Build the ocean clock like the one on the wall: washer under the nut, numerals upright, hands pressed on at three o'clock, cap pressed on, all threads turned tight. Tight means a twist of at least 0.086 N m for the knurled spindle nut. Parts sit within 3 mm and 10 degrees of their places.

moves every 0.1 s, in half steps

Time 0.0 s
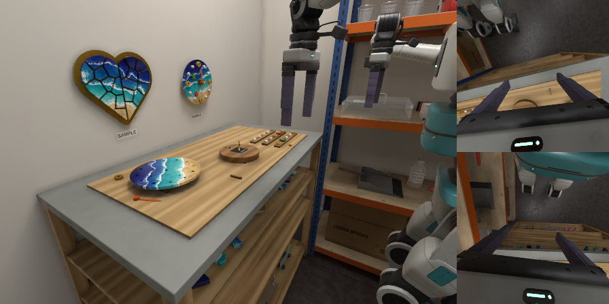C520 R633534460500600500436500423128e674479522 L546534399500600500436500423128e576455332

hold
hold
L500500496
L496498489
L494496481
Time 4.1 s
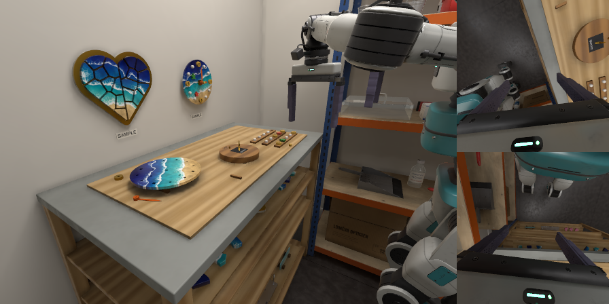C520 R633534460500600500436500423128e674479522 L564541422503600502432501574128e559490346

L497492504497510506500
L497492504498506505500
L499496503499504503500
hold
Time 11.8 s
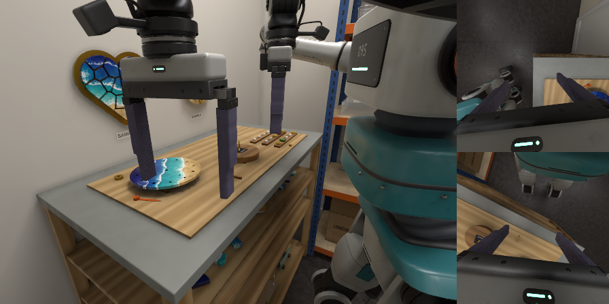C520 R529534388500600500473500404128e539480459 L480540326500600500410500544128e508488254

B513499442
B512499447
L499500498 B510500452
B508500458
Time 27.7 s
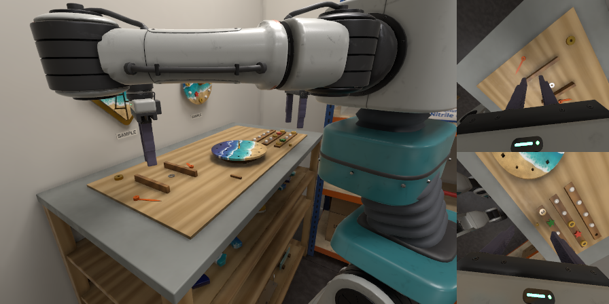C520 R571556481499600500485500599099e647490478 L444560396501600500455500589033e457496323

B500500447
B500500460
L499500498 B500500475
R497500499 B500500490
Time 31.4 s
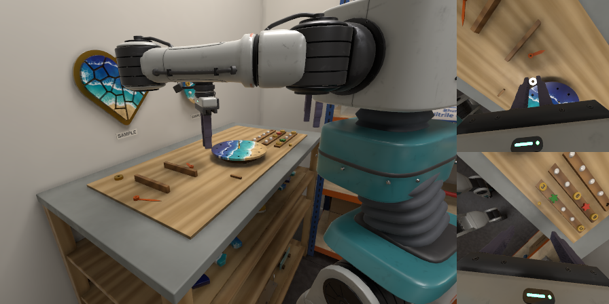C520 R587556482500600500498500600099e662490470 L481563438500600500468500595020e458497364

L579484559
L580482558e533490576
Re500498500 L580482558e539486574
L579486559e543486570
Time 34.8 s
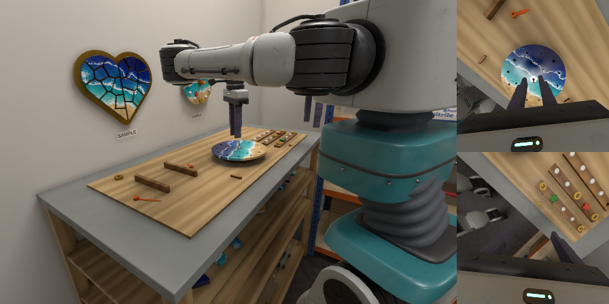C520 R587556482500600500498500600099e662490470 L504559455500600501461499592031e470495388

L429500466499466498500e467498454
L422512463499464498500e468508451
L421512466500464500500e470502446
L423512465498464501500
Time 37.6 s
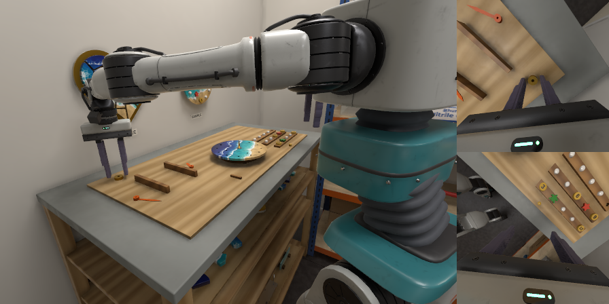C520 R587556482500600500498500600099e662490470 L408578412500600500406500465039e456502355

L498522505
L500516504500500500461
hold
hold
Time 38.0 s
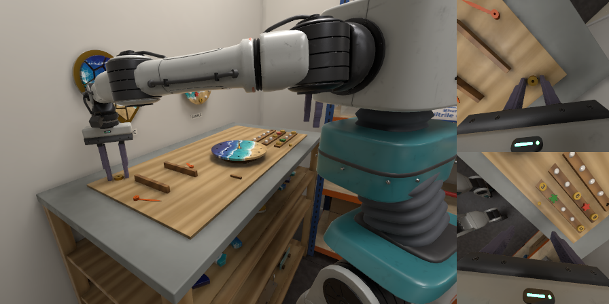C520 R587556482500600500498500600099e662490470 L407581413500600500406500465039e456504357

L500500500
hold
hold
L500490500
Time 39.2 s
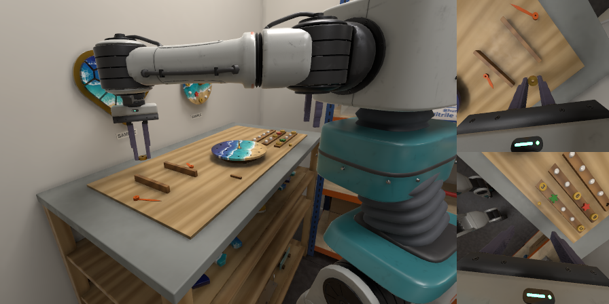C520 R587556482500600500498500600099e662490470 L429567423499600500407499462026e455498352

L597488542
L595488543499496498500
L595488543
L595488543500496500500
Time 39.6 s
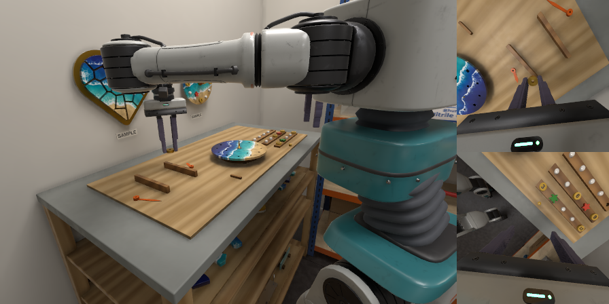C520 R587556482500600500498500600099e662490470 L447565430499600500408499460026e456498357

L595488543502496499500e508490539
L595488543
L595488543499498498500
L595488543499496498500
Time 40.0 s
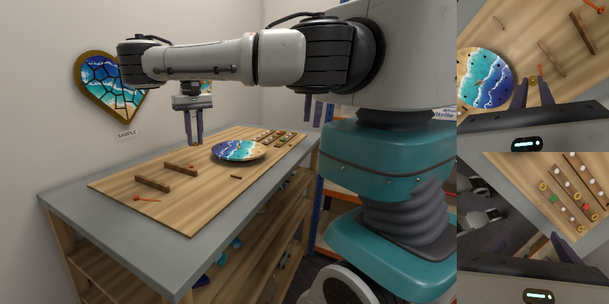C520 R587556482500600500498500600099e662490470 L471562441500600500409499458026e459496367

L595488543500496500500
L595488543502496499500e529492560
L595486543502496499500e532490562
L594488541e537492562
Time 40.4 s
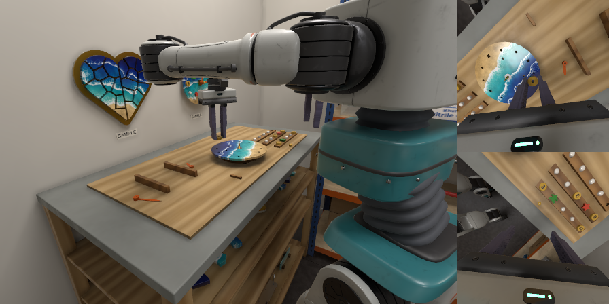C520 R587556482500600500498500600099e662490470 L492559450500600500411500455026e465495380

L594492541500498500500e541496562
L577506535500496500500e539502549
L547528522e523512529
L521532509
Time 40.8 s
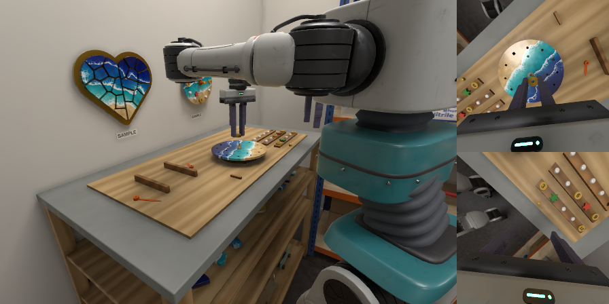C520 R588557482500600500498500600099e662491470 L508561457499600499412499453026e473496391

L506516503
hold
hold
hold
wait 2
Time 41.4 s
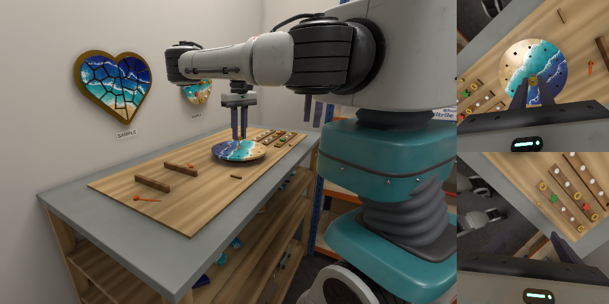C520 R587556482500600500498500600099e662490470 L509563457500600500412500453026e473497391

hold
L497500499
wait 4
L501502502
L501510502
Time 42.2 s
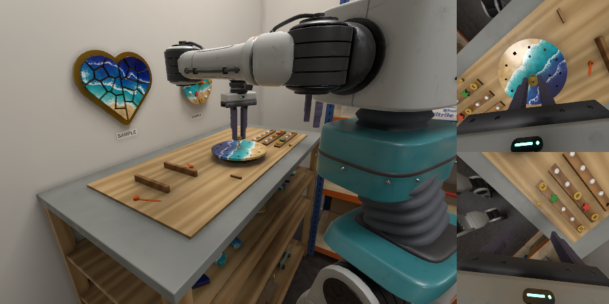C520 R587556482500600500498500600099e662490470 L508563457500600500412500453026e473497391

L500518500
L500520500
L500520500
hold
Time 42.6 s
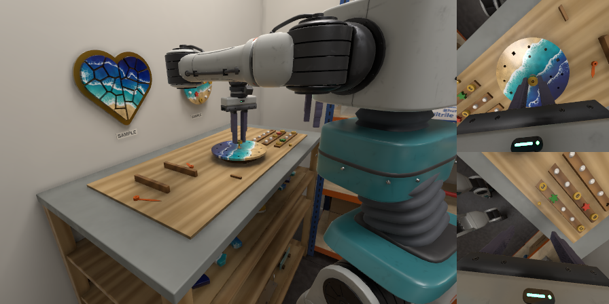C520 R587556482500600500498500600099e662490470 L508568457499600500412499453026e473499391

L500504500
hold
hold
L500506500
L500512500
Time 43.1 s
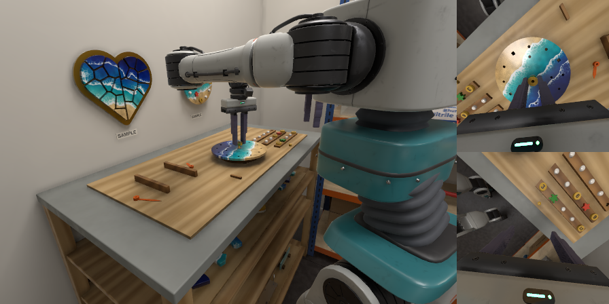C520 R587556482500600500498500600099e662490470 L508569457500600500412500453026e473499391

L500514500
L500512500500508500500
L500508500500544500500
L500504500500582500500
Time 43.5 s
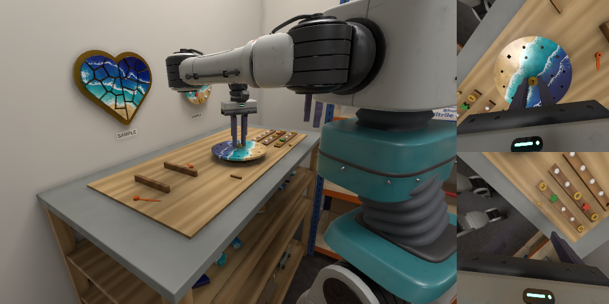C520 R587556482500600500498500600099e662490470 L508571457499600500403500474025e473501391

L500504500500598500500e500498500
L500504500500602500500
L500504500500604500500
L500504500500604500500e501498502
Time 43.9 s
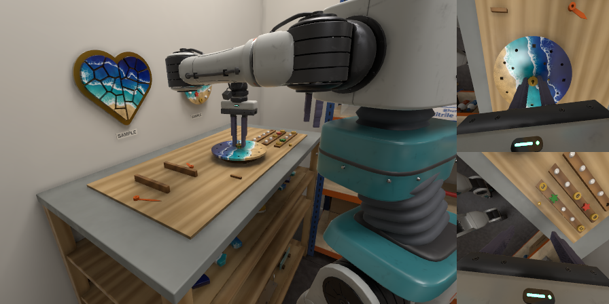C520 R587556482500600500498500600099e662490470 L508571457500600500412500548025e473501391

L500502500500604500500
L500502500500604500500
L500502500500604500500
L500502500500604500500e499494503
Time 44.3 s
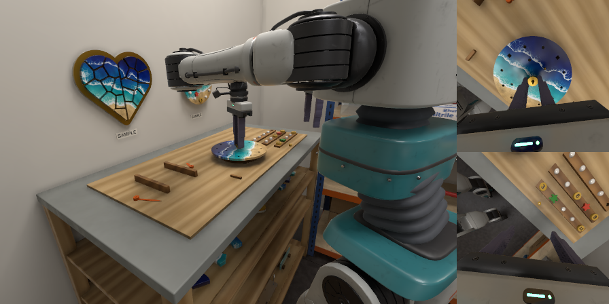C520 R587556482500600500498500600099e662489470 L508571457500600500472500596025e473500391

L500502500498604501500
L500502500498604501500
L500502500500604500500
L500502500500604500500e498494497
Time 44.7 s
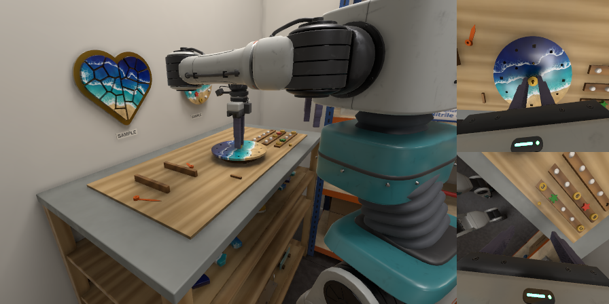C520 R587556482500600500498500600099e662491470 L508571457500600500539500592025e473500391

L500502500500604500500
L500502500500604500500
L500502500500604500500
L500502500500604500500e501500502
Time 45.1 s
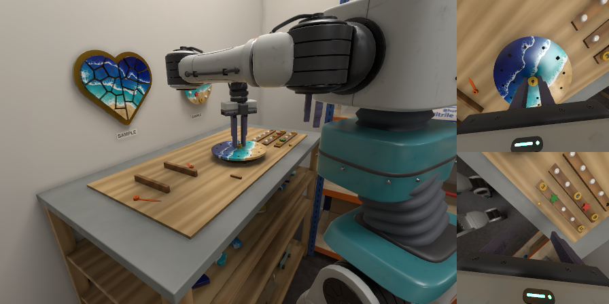C520 R587556482500600500498500600099e662490470 L508571457500600500596500529025e473500391

L500502500500604500500
L500502500500596500511
L500502500500560500500
hold
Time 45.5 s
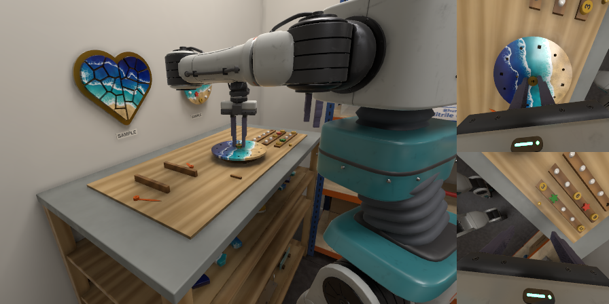C520 R587556482500600500498500600099e662490470 L508571457500600500597500474027e473500391

hold
L500500500500500500500
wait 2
L500502500
L500504500500492500500
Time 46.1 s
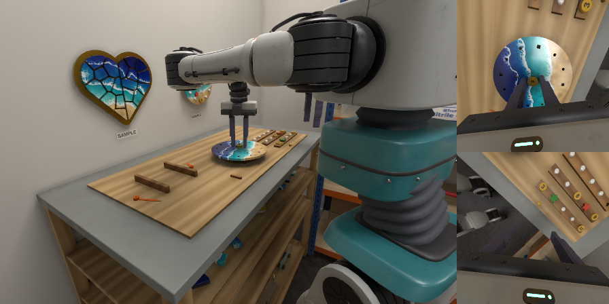C520 R587556482500600500498500600099e662490470 L509571457500600500597500474036e473500391

L500504500500454500500e502498503
L500502500500412500500
L500500500500392500500e502496503
L500498500500388500500
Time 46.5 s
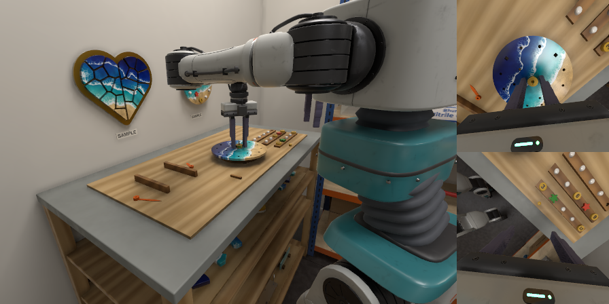C520 R587556482500600500498500600099e662490470 L508572457500600500593500538036e473500391

L498498501500388500500
L500500500500388500500
L500502500500388500500e500498500
L500500500500388500500
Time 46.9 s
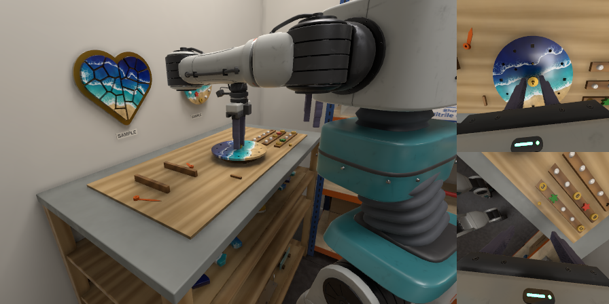C520 R587556482500600500498500600099e662490470 L508572457500600500534500594036e473500391

L500500500500388500500
L500500500500388500500
L500500500500390500500e500498500
L500500500500390500500
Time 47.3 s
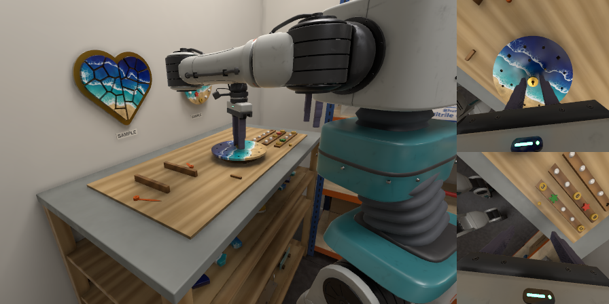C520 R587556482500600500498500600099e662490470 L508572457500600500462500593036e473500391

L500500500500388500500
L500500500500388500500e500500500
L500500500500388500500
L500500500500388500500
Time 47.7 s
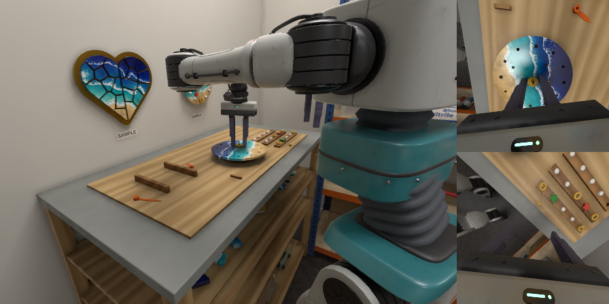C520 R587556482500600500498500600099e662490470 L508572457500600500403500524036e473500391

L500500500500388500500
L500500500500388500500e500496500
L500500500500388500500
L500500500500390500500
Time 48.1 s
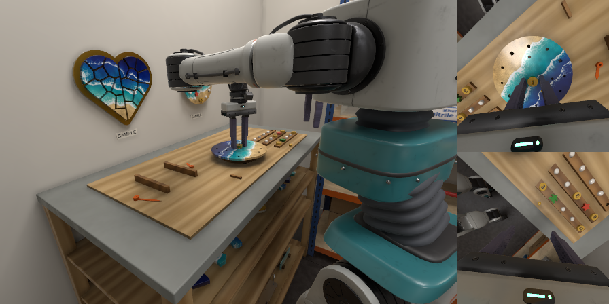C520 R587556482500600500498500600099e662490470 L508572457499600500412499452036e473501391

L500502500502390499500
L500500500502388499500e500504500
L500500500500388500500
L500500500500388500500e500498500
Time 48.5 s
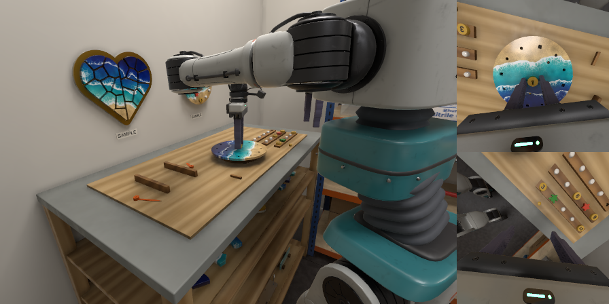C520 R587556482500600500498500600099e662490470 L508572457499600500476500403036e473502391

L500502500500388500500
L500498500502396499500
L500498500502436499500
L500500500500476500500
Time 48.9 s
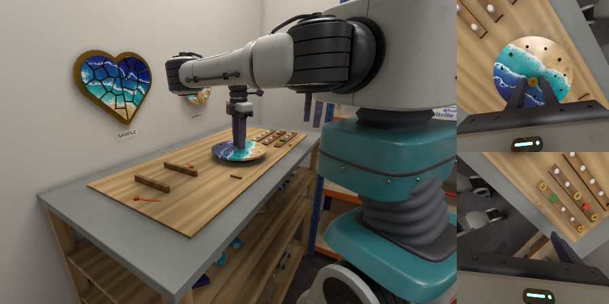C520 R587556482500600500498500600099e662490470 L508572457500600501543501410036e473503391

hold
L500502500500500500464
hold
hold
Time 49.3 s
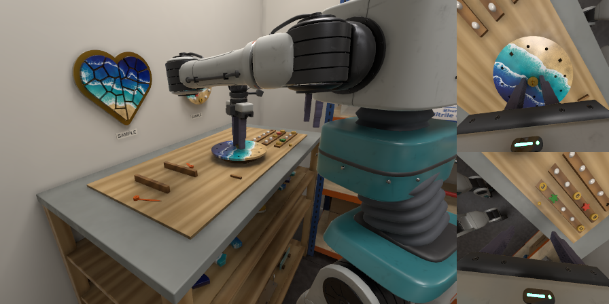C520 R587556482500600500498500600099e662490470 L508572457500600500546500411036e473503391

hold
hold
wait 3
L500500500500548500500
L500500500500594500500e502494503
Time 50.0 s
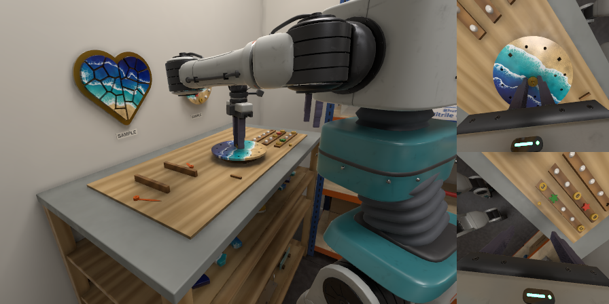C520 R587556482500600500498500600099e662490470 L508572457500600500533500406025e473503391

L500500500500610500500
L500498500500610500500
L500498500500612500500e502496503
L500498500500612500500
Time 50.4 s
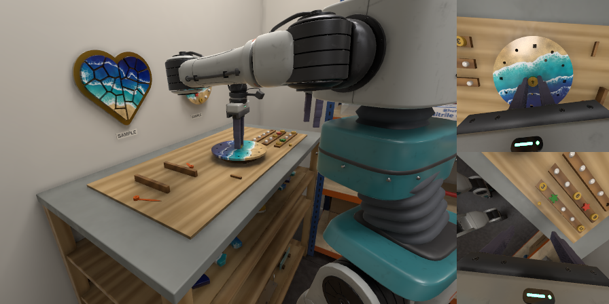C520 R587556482500600500498500600099e662489470 L508572457500600500452500412025e473502391

L500498500500612500500
L500498500498612501500e502494503
L500498500500612500500
L500498500500612500500
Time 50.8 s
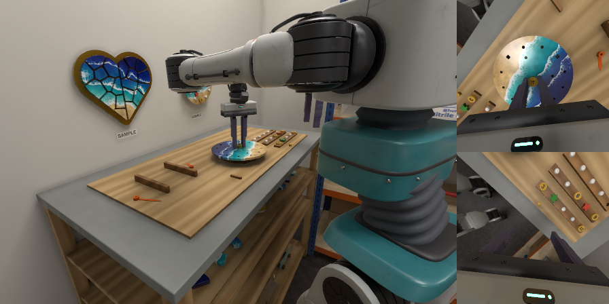C520 R587557482500600500498500600099e662490470 L508572457500600500403500477025e473501391

L500498500501612502500e501494502
L500498500500610500500
L499498498500610500500
L499498498501612502500e497494499
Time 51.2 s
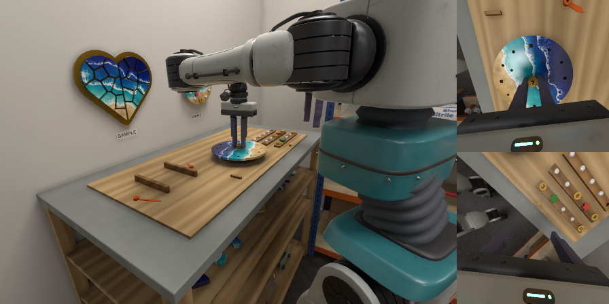C520 R587556482500600500498500600099e662490470 L508572457500600500417500556025e473501391

L499498498500612500500
L500498500500612500500
L500498500501612502500e502494499
L500498500500612500500
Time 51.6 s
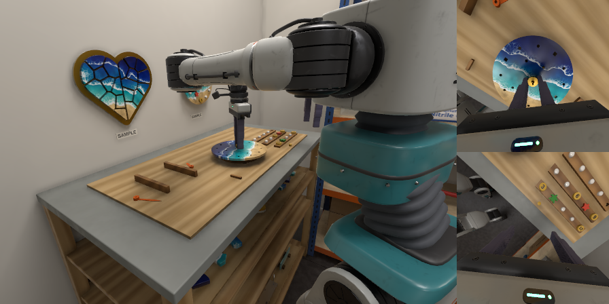C520 R587556482500600500498500600099e662490470 L509572457500600500476500597025e473500391

L500498500500612500500
L500498500500612500500
L500498500500612500500e497494499
L500498500500612500500
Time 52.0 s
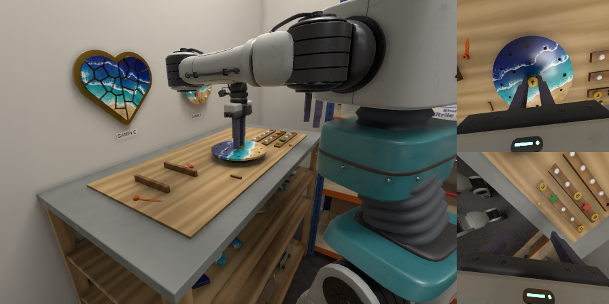C520 R587556482500600500498500600099e662491470 L508572457500600500557500582025e473500391

L500498500500612500500
L501498502502612499500e500496500
L501498502500610500500
L501498502500604500511
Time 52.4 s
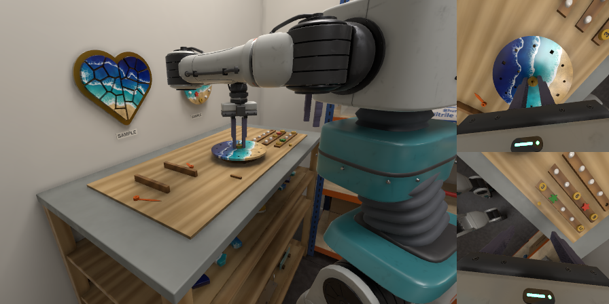C520 R587556482500600500498500600099e662490470 L508572457500600500600500503025e473500391

L501498502502566499500
hold
hold
L499500498498492501500
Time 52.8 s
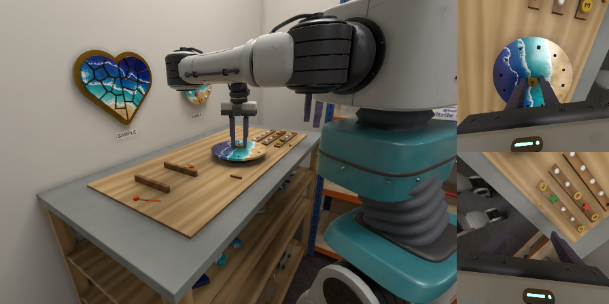C520 R587556482500600500498500600099e662490470 L509572457500600501597500474036e473500391

L499500498498454501500e500492500
L500500500500412500500
L500500500500392500500
L500500500500388500500
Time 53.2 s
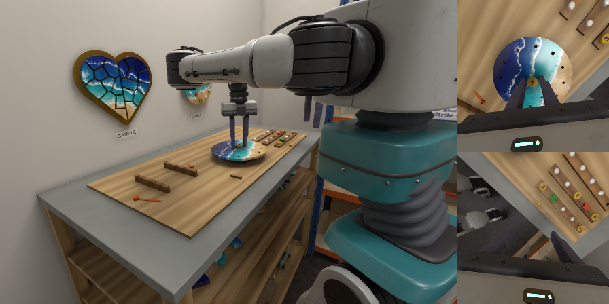C520 R587556482500600500498500600099e662491470 L508572457500600500596500528036e473500391

L500500500500388500500e498498497
L500500500500388500500
L500500500500388500500
L502500499500388500500
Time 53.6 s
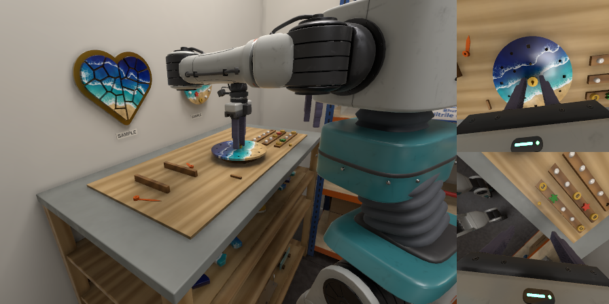C520 R587556482500600500498500600099e662490470 L508572457500600500543500590036e473500391

L500500500500390500500e499498498
L500500500500390500500
L500500500500388500500
L499502498500388500500e500502500
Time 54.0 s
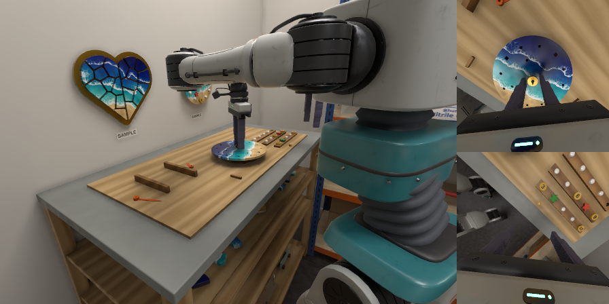C520 R587556482500600500498500600099e662490470 L509572457500600500472500596036e473500391

L500500500500388500500
L500500500500388500500
L500500500500388500500e501502502
L500500500500388500500
